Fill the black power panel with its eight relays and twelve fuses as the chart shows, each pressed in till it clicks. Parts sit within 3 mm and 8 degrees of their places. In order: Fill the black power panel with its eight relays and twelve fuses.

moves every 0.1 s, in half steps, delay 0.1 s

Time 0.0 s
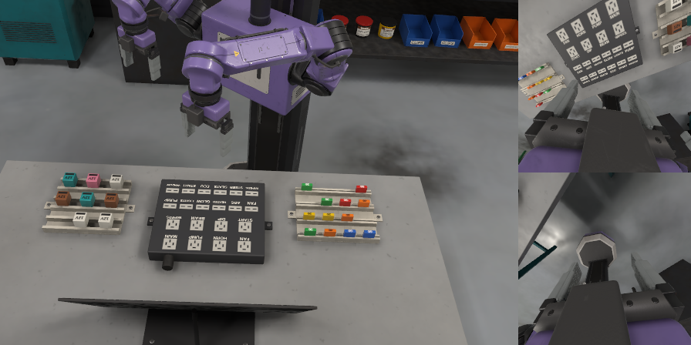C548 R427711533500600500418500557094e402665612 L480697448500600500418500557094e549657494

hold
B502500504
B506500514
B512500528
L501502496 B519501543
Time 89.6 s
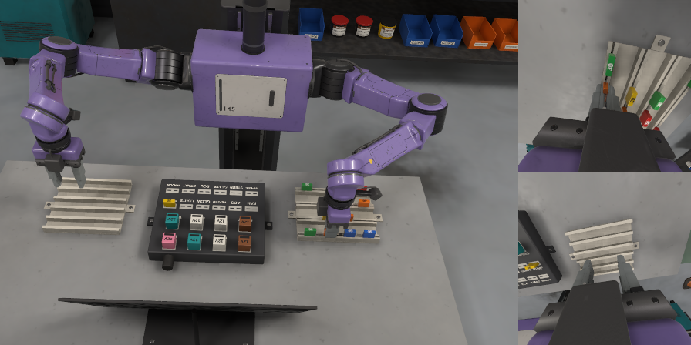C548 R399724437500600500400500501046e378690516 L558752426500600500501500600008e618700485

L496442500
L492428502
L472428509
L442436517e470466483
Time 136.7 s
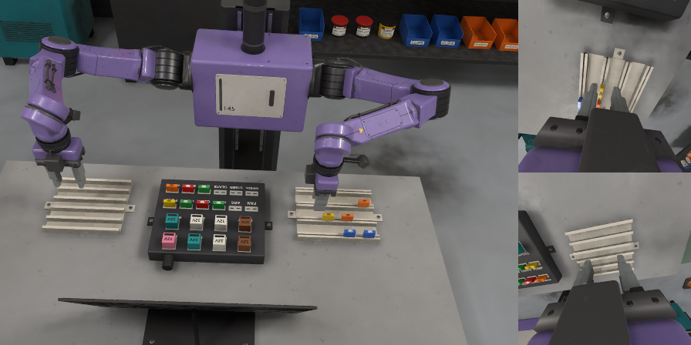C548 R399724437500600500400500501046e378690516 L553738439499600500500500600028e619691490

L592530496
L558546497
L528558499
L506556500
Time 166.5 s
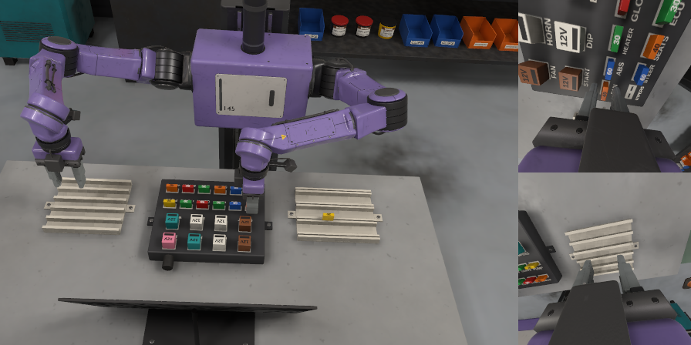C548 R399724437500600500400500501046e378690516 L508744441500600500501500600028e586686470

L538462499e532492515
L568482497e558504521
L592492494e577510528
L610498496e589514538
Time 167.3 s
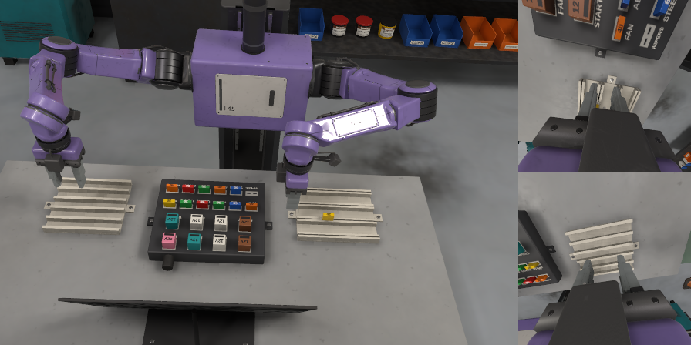C548 R399724437500600500400500501046e378690516 L535738439500600500501500600028e606686480

L612508496e569530553
L596518496
L578530496
L548548497
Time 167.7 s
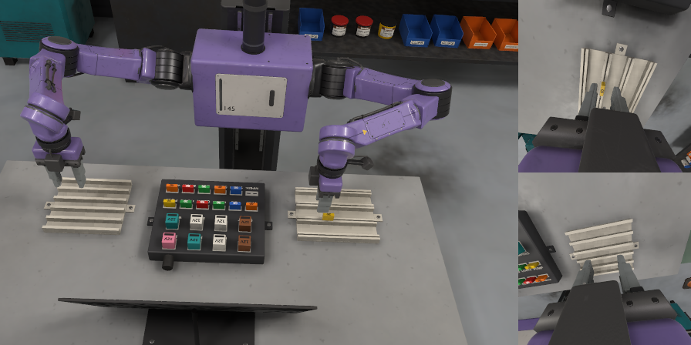C548 R399724437500600500400500501046e378690516 L554740439500600500501500600028e619691489

L522558498
L504556500
L500546502
L500526502
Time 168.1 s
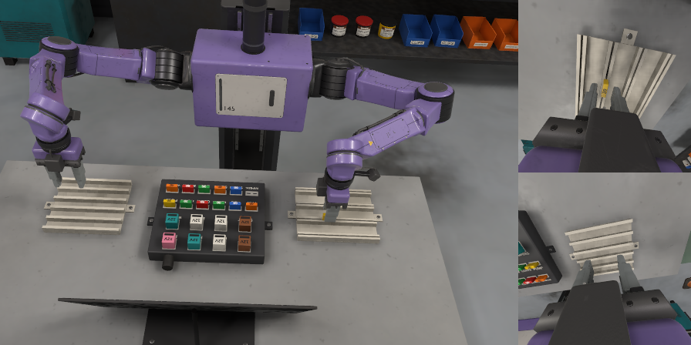C548 R399724437500600500400500501046e378690516 L558749438500600501501499600028e622696492

hold
L500502500
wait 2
L500500500500500500472
hold
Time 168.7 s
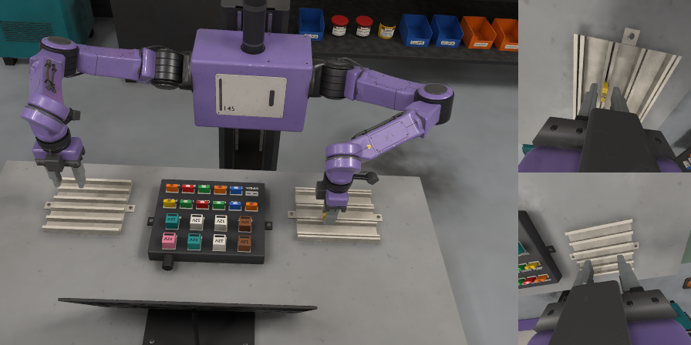C548 R399724437500600500400500501046e378690516 L558752439500600500501500600028e623697492

hold
hold
L500486500
L500464500
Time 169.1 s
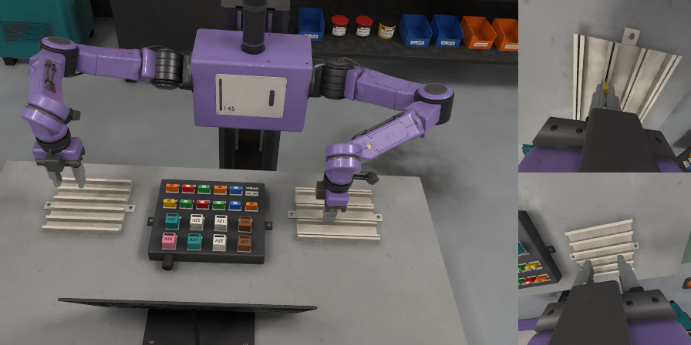C548 R399724437500600500400500501046e378690516 L558752439500600500501500600008e623697492

L498442500
L492428502e492474500
L470428509e482470490
L438436519
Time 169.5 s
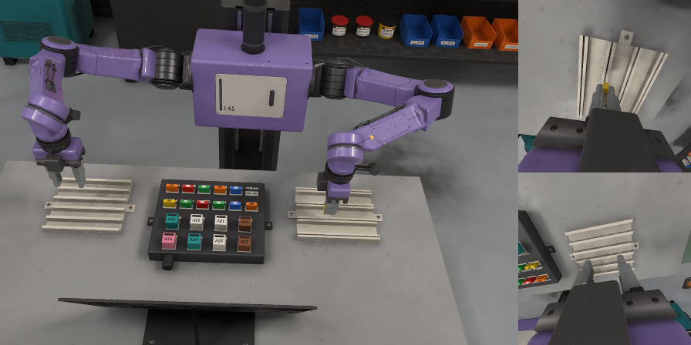C548 R399724437500600500400500501046e378690516 L557742439500600500501500600008e622693492

L405456530500500500500
L381476537
L369492539e427464452
L367500541e419470450
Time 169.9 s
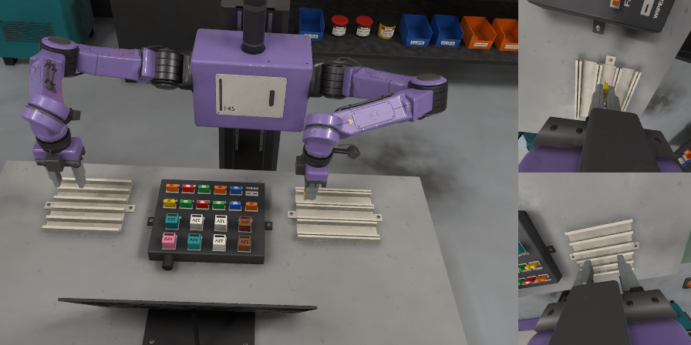C548 R399724437500600500400500501046e378690516 L541735444501600500500500600008e615686487

L369502541e413472452
L373504539e409474456
L385512536e415482462
L405524530e427494468
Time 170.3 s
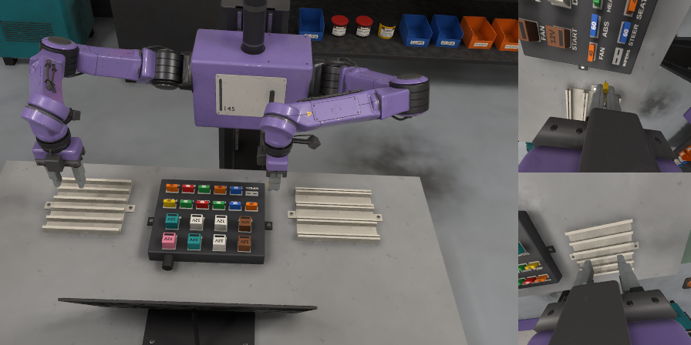C548 R399724437500600500400500501046e378690516 L519735451501600500500500600008e600680479

L434532519
L466536509
L488530502
hold
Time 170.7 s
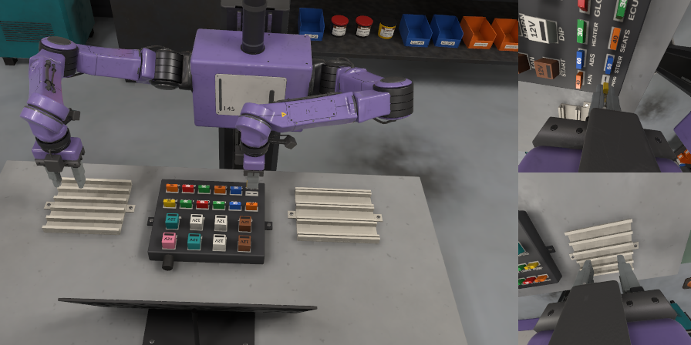C548 R399724437500600500400500501046e378690516 L508740454501600500500500600008e589680474

hold
L502502500
hold
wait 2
L500504502
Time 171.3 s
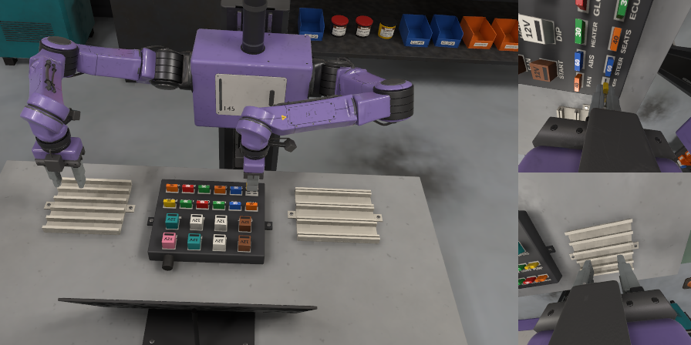C548 R399724437500600500400500501046e378690516 L508742454500600500500500600008e589681474

L502512502
L502522502
L502528500
L500530500
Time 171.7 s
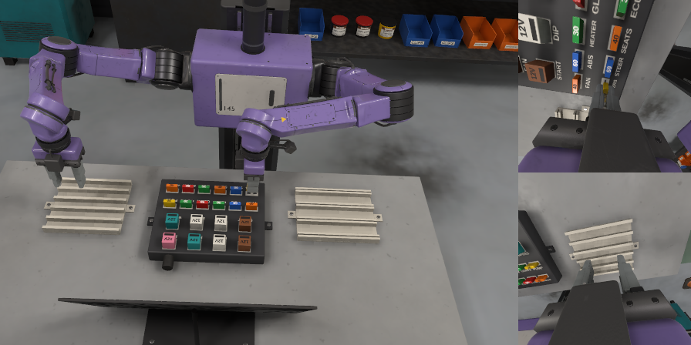C548 R399724437500600500400500501046e378690516 L508744454500600500500500600008e589682473

L500532500e502522490
L500526500
hold
L500506500
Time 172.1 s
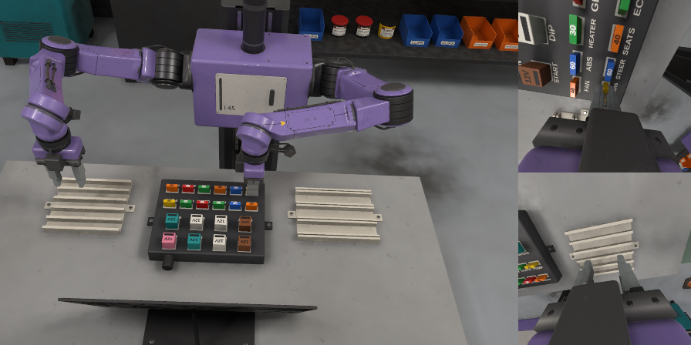C548 R399724437500600500400500501046e378690516 L508747454500600499500501600008e590684472

L500498500
L500496500
hold
hold
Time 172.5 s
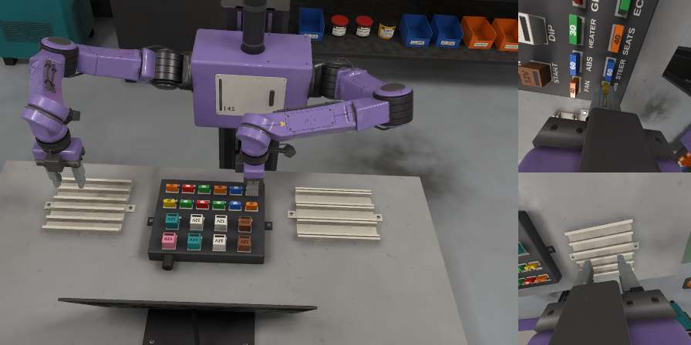C548 R399724437500600500400500501046e378690516 L508747454500600500500500600008e589684472

hold
hold
L500496500500500500540
hold
hold
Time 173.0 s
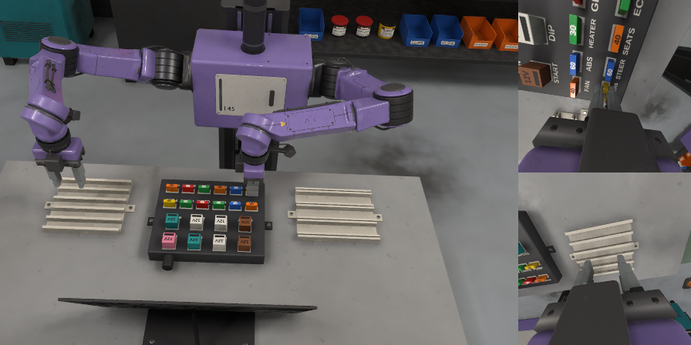C548 R399724437500600500400500501046e378690516 L508746454500600500500500600026e589684472

hold
L502498500
L502476500
L504454500
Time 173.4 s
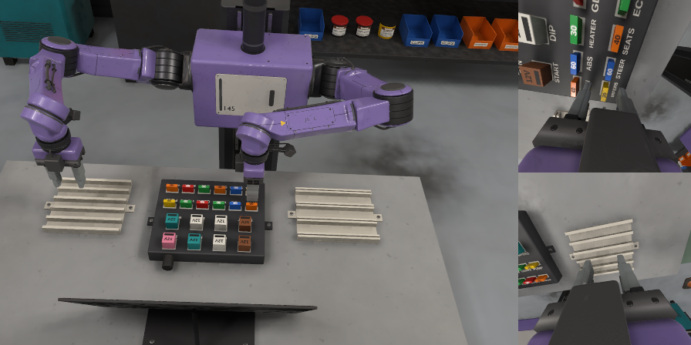C548 R399724437500600500400500501046e378690516 L508746454500600500500500600048e589683473

L516446502
L530450501
L530444501e524482521
L518430500e510476520
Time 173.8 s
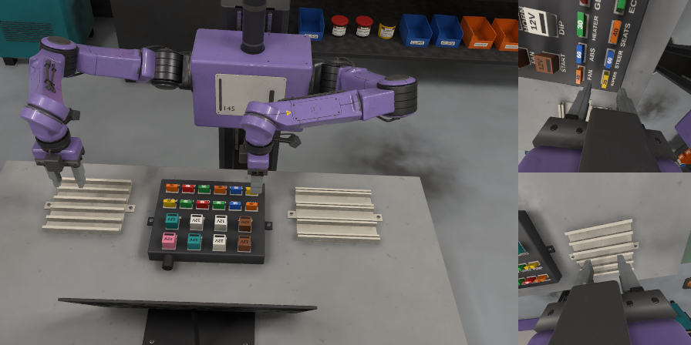C548 R399724437500600500400500501046e378690516 L511737454500600500501500600048e591679475

L506420500e498470518
L506420500
L536444499
L574472498
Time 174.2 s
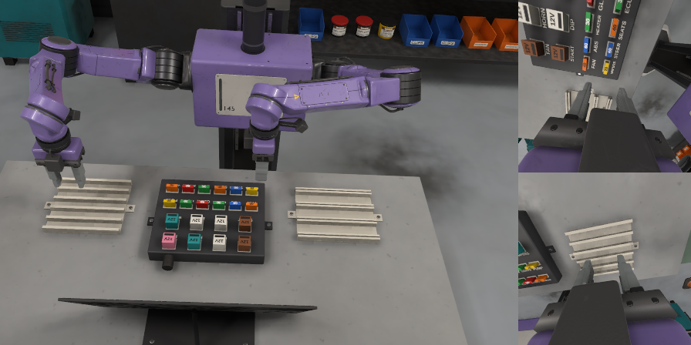C548 R399724437500600500400500501046e378690516 L513724454500600500501500600048e593675479

L604494500e585520538
L614500500e591530542
L612502500
L606502500
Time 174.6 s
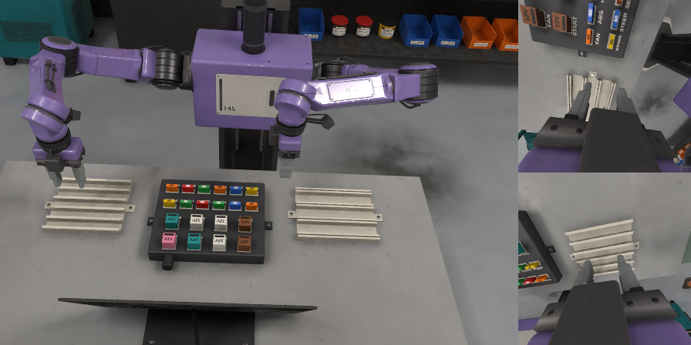C548 R399724437500600500400500501046e378690516 L530722454499600500501500600048e605676485

L590500500
L574500500
L546500501
hold
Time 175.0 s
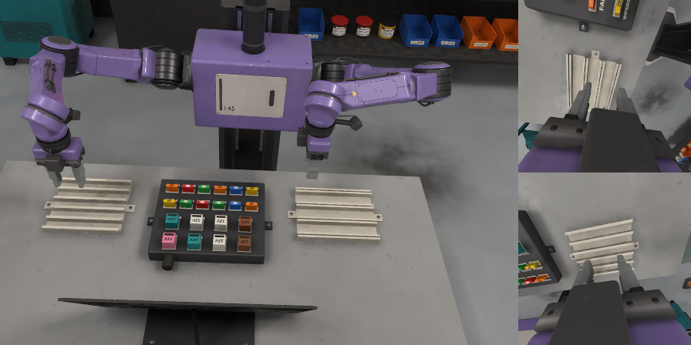C548 R399724437500600500400500501046e378690516 L545722454499600500501500600048e617681493

hold
hold
hold
L502500500
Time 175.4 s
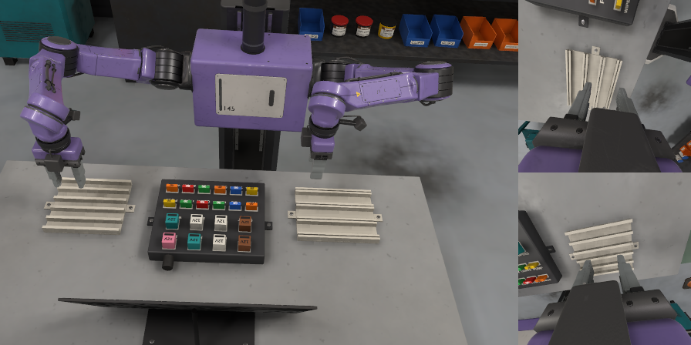C548 R399724437500600500400500501046e378690516 L546722454500600500501500600048e618681495

hold
hold
hold
hold
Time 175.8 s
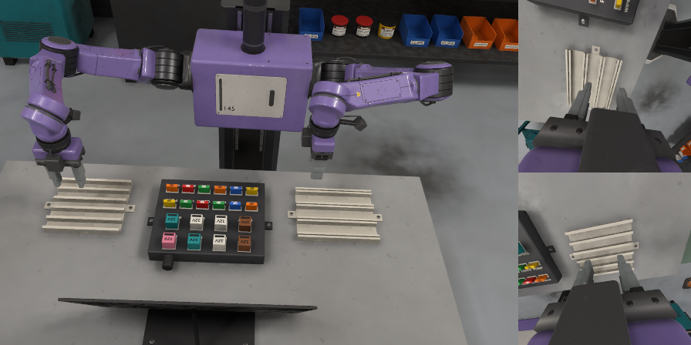C548 R399724437500600500400500501046e378690516 L547722454500600500501500600048e618681495

hold
hold
hold
hold
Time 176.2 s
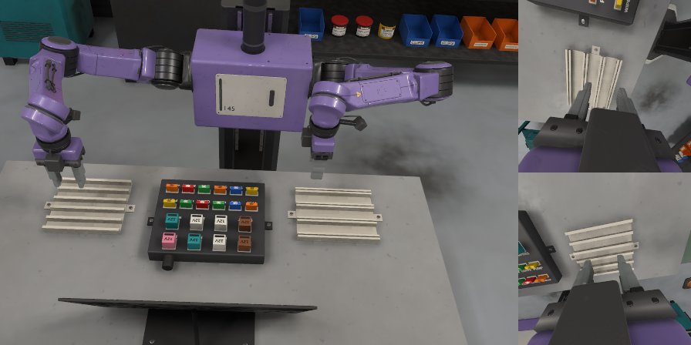C548 R399724437500600500400500501046e378690516 L547722454500600500501500600048e618681495

hold
hold
hold
hold
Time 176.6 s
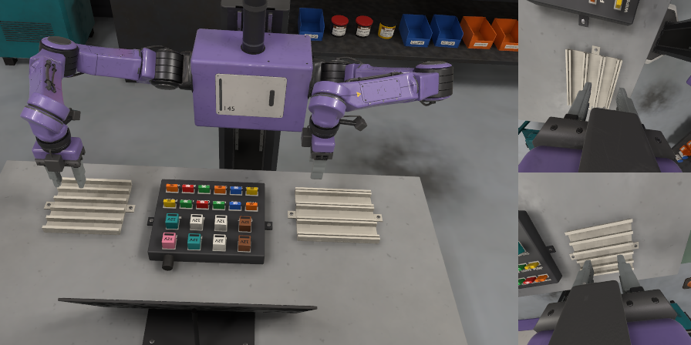C548 R399724437500600500400500501046e378690516 L547722454500600500501500600048e618681495

done
